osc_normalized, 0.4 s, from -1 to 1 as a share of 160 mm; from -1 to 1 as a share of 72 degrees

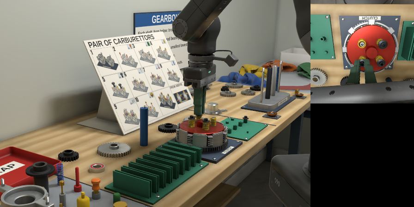R 289 -339 91, 0 1 -100, 58 81 0, 9. Base. Camera 544 720 394, -12 -96 -26, -99 12 1

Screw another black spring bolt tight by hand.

[0.000, 0.001, 0.000, -0.006, -0.004, -0.001, 0.64, 0.000, 0.000, 0.000]
